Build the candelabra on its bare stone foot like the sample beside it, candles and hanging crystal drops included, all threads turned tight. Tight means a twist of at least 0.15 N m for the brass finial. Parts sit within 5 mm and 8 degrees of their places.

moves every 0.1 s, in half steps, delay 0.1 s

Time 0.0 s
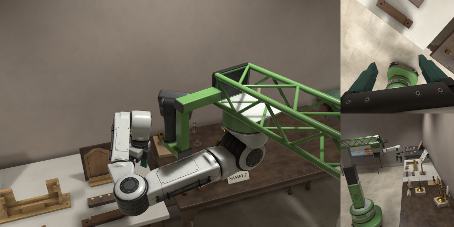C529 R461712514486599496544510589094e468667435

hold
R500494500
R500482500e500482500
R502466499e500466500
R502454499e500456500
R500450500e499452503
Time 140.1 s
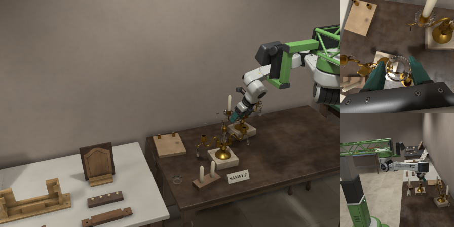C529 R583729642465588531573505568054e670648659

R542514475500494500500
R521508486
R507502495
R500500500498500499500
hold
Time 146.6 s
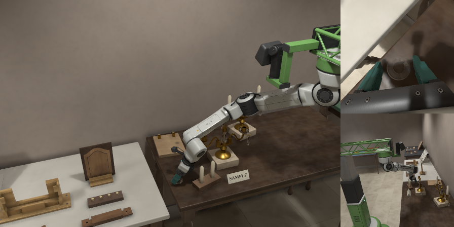C529 R499783588455588515532500595067e589691612

hold
hold
R500498500500500500497
hold
R500500500500500500497
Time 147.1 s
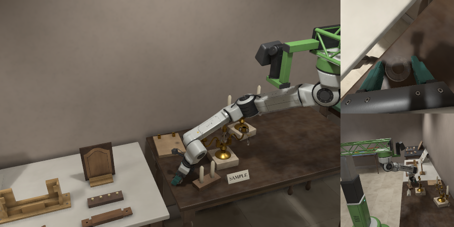C529 R499785588455588515532500595063e589692612

hold
R501500498500500500497
hold
R500498500500500500497
hold
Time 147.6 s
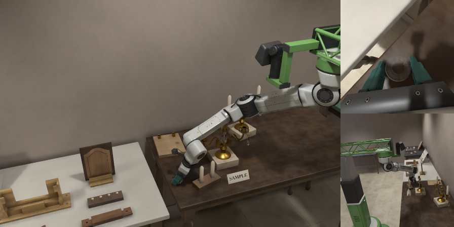C529 R499785588455588515532500595057e589692612

R500498500500500500497
hold
hold
R500500500500500500497
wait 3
R502478501
R504456502
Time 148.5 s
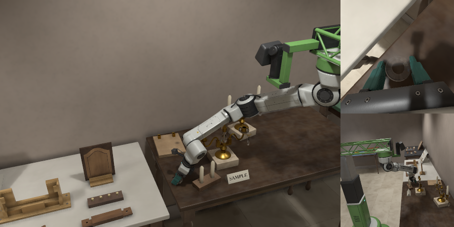C529 R499783588455588515532500595055e589691613

R507438508
R512430511e506454541
R515418515499502497500
R519410516
R522402518
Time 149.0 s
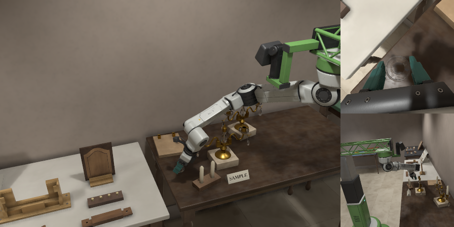C529 R502763591456589515533500594055e592679624

R525400522501502498500
R528400524
R533404528499502497500
R540414536499502497500
R548428543499502497500
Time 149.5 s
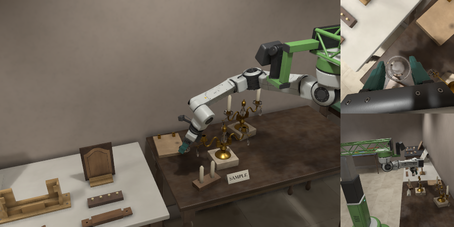C529 R510740597457589516534500594055e597666634

R559456551500502496500
R567484557500504496500
R571498562
R570500561501502498500
R557500550501502498500
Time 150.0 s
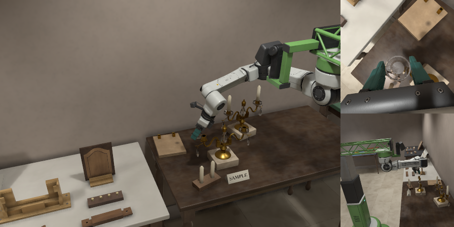C529 R527732612460590517537499593055e614659647

R539500534499502497500
R520500517
hold
hold
hold
R503510499501500498500
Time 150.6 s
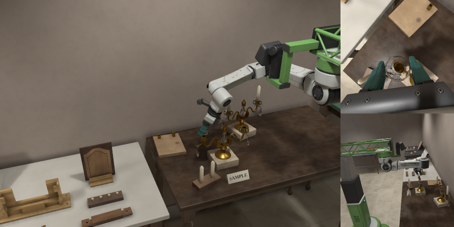C529 R534732618461591517537498593055e623658652

R503520499501502498500
R503524499
R502520501
R502522501
R502524501
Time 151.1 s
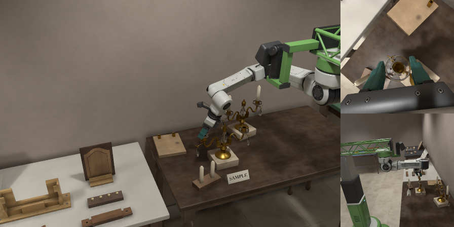C529 R534737618462591518538498592055e623661652

R500524500
R500522500
R503514499e496500498
R503504499e498498499
Re498498499
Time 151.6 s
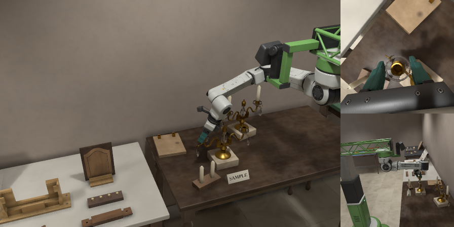C529 R535742618462591518538498592055e622663651

hold
R500500500500500500511
hold
hold
hold
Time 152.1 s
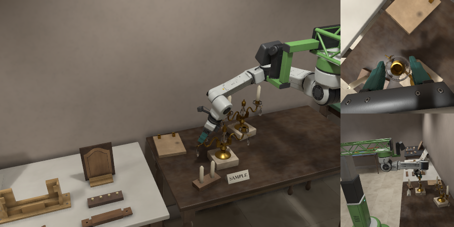C529 R535742618462591518538498592056e622663651

hold
hold
R498476499
R497454496
R497444492500498500500
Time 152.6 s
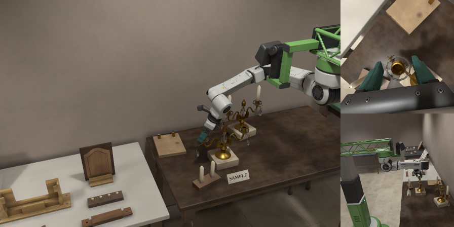C529 R534739618462591518538498592066e622662651

R498450483500496500497
R493464453500490504500
R490482425502484510500
R489494404502480513500
R490502398501478512497
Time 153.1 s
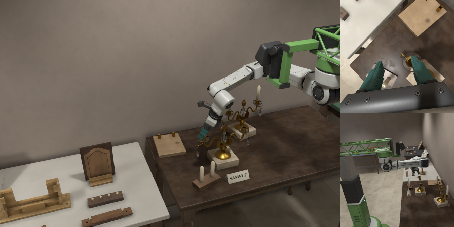C529 R533730606456589515530499595063e619657651

R491520401501478512500
R491542410501480512497
R491560421500482509500e464546470
R494566434500484509497e470548471
R496556451501488507500
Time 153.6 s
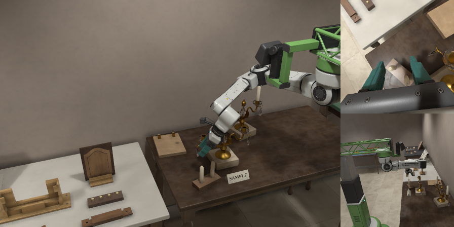C529 R530740582446584507512500599054e609665643

R497540467500492504497
R499520484
R500506496499500502497
hold
R500500500500500500497
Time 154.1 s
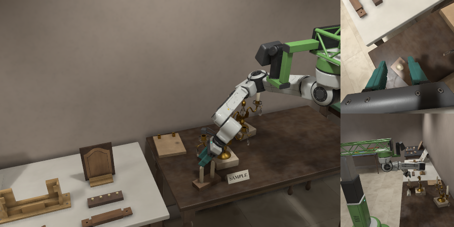C529 R530747576443582504507500600048e606672640

hold
R500508500500500500495
R502528501
R502548501500500500495
R502558501
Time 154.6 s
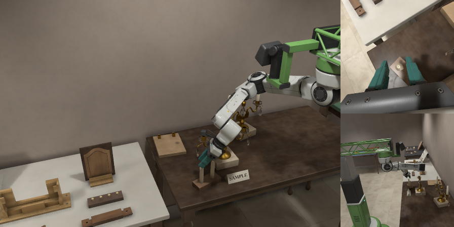C529 R530751576443582504507500600036e606674639

R500552500500500500496e499526488
R500540500
R500524500
hold
hold
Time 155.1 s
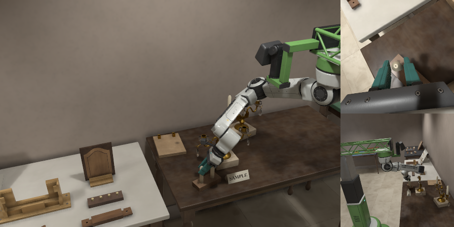C529 R530762576443582504507500600031e607681637

R500498500500500500495
hold
R500500500500500500495
hold
R501500498500500500495
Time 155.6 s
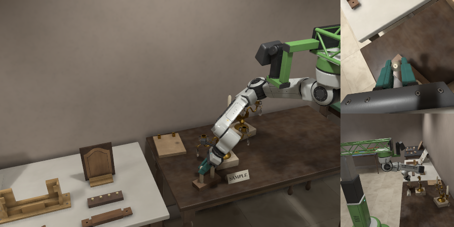C529 R530762576443582504507500600021e607681637

hold
R501498498500500500495
R500498500
R500500500500500500495
R500500500
hold
R500496500
R500482500
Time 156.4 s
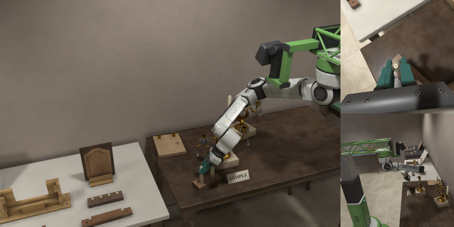C529 R530762576443582504507500600018e607681637

R500464500
R500452500
R499448502
R501440507
R502432514500504500500
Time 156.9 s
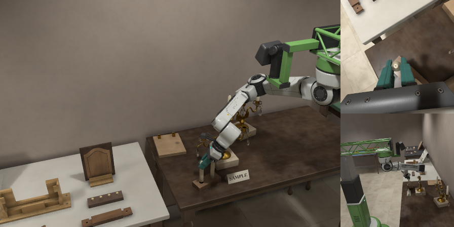C529 R530753576443582504507500600018e607676639

R502420522501508498500e501446519
R502410526501508498500e505436521
R504402531501508498500e512432520
R503396538501510498500
R506400546501512498500
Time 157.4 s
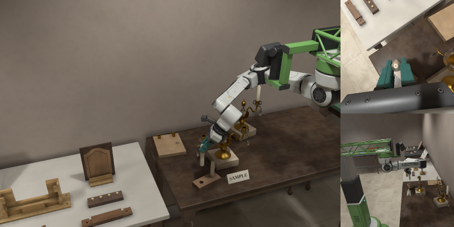C529 R530731582444583508513500599018e609662644

R507408556501514498500
R507434569501516498500
R507462578501516498500
R509484590501518498500
R512496599503518499500
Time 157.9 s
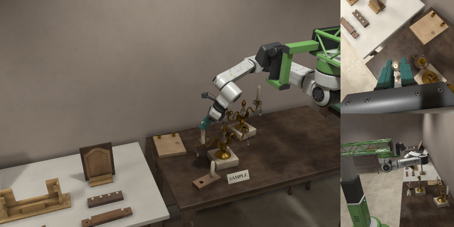C529 R532711599447584515526499597018e618649650

R509500586502516501500
R507500560500512500500
R504500531
hold
hold
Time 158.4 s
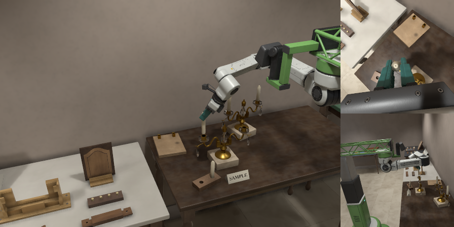C529 R534710618450584522537498593018e629649654

hold
hold
R500510500500502500500
R500520500
R503524499e498506499
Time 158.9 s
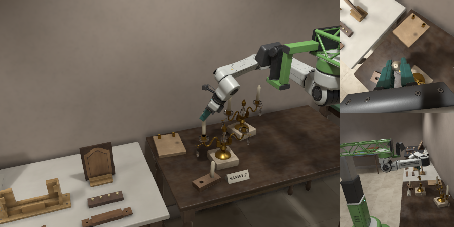C529 R534712618450584522538498592018e628649654

R503522499
R503522499
R500524500
R502530501
R503530499
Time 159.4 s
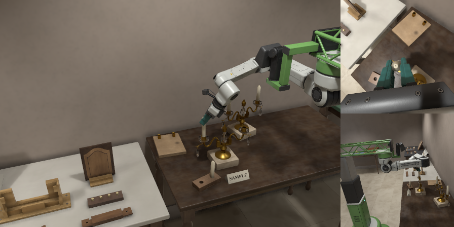C529 R534718618450584522538498592018e628652654

hold
hold
R500502500501500498500
hold
R502502501500500500514
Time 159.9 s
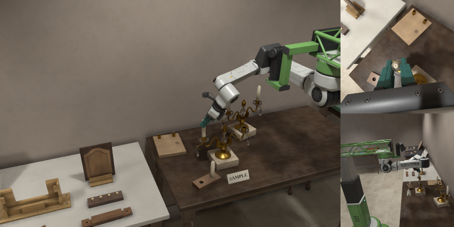C529 R535721618450584523538498592018e628654654

hold
hold
hold
hold
hold
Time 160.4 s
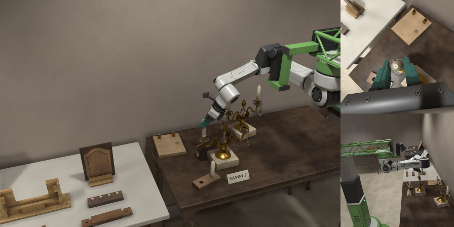C529 R535721618450584523538498592032e628654654

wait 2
R498476499
R498452499
R496436498
R499436493500500500509
R507450474499496497500
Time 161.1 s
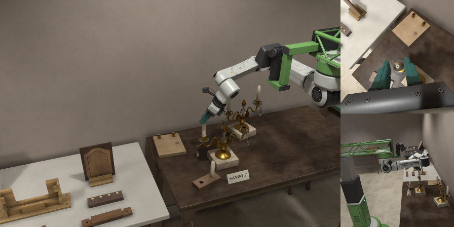C529 R534713618450584523538498592032e628649654

R514470451497492496500
R520488431497490496500
R524500423497488496500
R523520429497488496500
R519542442498488495500
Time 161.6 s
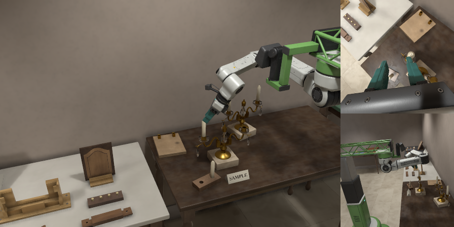C529 R538706604451585518531498595041e624645652

R515568454498490495500
R512588459497490496500
R511598465497492496500e480556492
R511600470497492496500e481556488
R509598473499492497500
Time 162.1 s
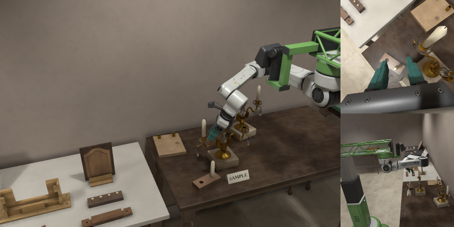C529 R542725591453587512522499597041e618656650

R509590478498494499500
R507572483498496499500
R504550488498496499500
R503524495
hold
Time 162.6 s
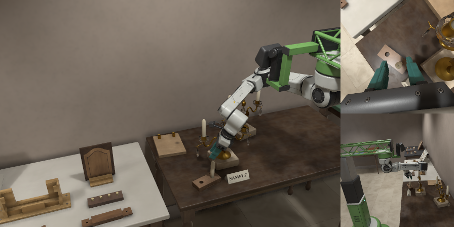C529 R544746586454588508517500599041e615670647

hold
R500500500
R500504500501500498495
R500520500
R503540499
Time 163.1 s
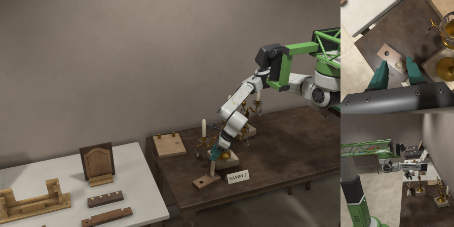C529 R544748586454589508517500599041e615670647

R503554499e499528493
R500556500500500500494
R500544500
R503532499
R501516498
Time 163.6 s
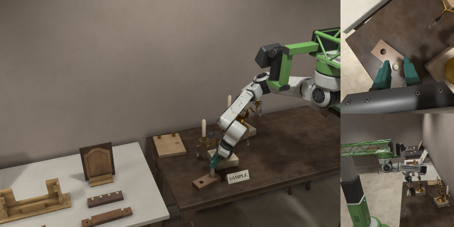C529 R545761586455589508517500599030e615678645

hold
hold
R500498500500500500495
hold
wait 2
R502500501502500501495
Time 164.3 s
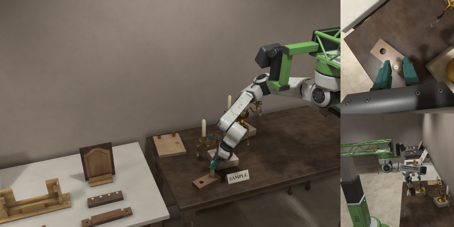C529 R545762586455589508517500599025e615679644

hold
R500498500500500500495
hold
hold
hold
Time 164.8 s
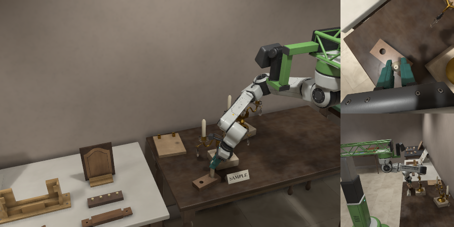C529 R545762586454589508517499599019e615679645

R500482500500500500495
R500464500
R500452500
R502450501
R508444506e507462513
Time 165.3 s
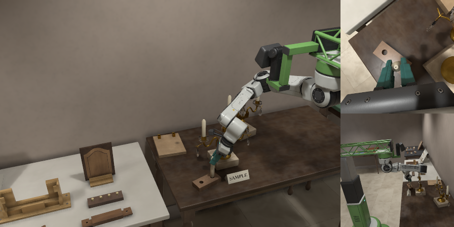C529 R545755586454589508517499599019e615676646

R515436515499504502500e516454517
R520426522499506502500
R526420527500508500500
R532414534500510500500
R534410538500510500500
